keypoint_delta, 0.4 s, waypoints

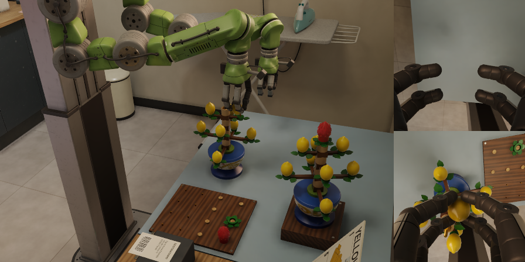R 90 625 1154, -1 100 -1, -51 -1 -86, 3, tips 19 -9 146, 18 10 146, -18 11 146, -18 -13 146. L 226 729 1445, 0 100 0, -31 0 -95, 42, tips 18 29 131, 18 -29 131, -18 -29 131, -18 29 131. Base. Camera 899, -3 52 85, 100 5 0

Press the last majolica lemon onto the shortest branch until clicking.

R514487534496500497504500502t499504498i500495498m500494498r500507497 L500500501502500503499500495t500499500i500500500m500499500r500500500 B500500500
